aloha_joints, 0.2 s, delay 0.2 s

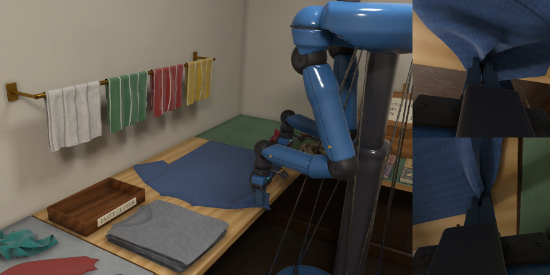R joints 19 -17 113 0 -96 -19, 313 -297 14, 0 0 -100, 0 -100 0, 4. L joints -13 -33 123 0 -90 13, 228 180 15, 0 0 -100, 0 -100 0, 7. Torso joints 736. Base. Camera -316 1478 769, 50 -80 -33, -85 -53 2
[-0.232, -0.573, 2.144, 0.005, -1.572, 0.230, 0.08, 0.334, -0.304, 1.976, -0.003, -1.669, -0.335, 0.05, 0.736, 0.000, 0.000, 0.000]

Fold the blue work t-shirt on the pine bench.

[-0.225, -0.572, 2.139, 0.005, -1.568, 0.224, 0.03, 0.339, -0.302, 1.965, -0.003, -1.661, -0.331, 0.00, 0.735, 0.000, 0.000, 0.000]
